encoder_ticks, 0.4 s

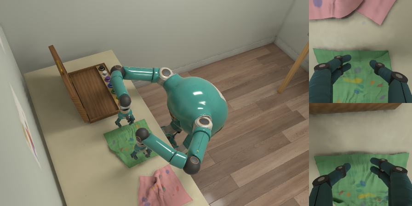R joints 129 55 -67 105 103 -101 -99, 487 -65 53, 0 -1 -100, -100 1 0, 46, tips 0 -32 146, 12 31 147, -12 31 147. L joints 134 75 -78 110 -72 95 63, 497 185 55, -1 1 -100, 100 -3 -1, 43, tips 0 30 145, 12 -30 146, -12 -30 147. Torso joints 241. Base. Camera 906 870 1554, -35 -52 -78, -88 47 8
3517,2670,1291,3237,3217,902,926,46,0,-32,146,12,31,147,-12,31,147,3572,2904,1161,3294,1228,3128,2764,43,0,30,145,12,-30,146,-12,-30,147,241,0,0,2048

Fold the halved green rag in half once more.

3477,2659,1275,3256,3176,934,936,46,0,-32,146,12,32,147,-12,31,147,3529,2896,1149,3316,1189,3085,2779,35,0,25,144,12,-26,145,-12,-26,145,241,0,0,2048
